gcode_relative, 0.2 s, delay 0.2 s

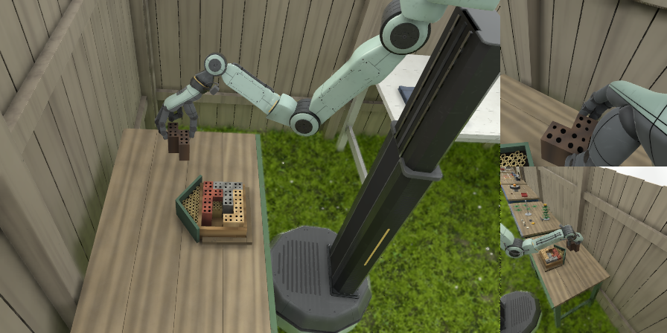R 673 15 276, -6 34 -94, 98 21 1, 65, tips 19 15 149, 31 98 150, 9 98 150, -13 52 68. Base. Camera 452 955 1174, -3 -68 -73, -99 -7 10

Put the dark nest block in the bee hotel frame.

G91 G1 X-21.6 Y23.6 Z0.4 A0.0 B-0.2 C11.8 S49.8
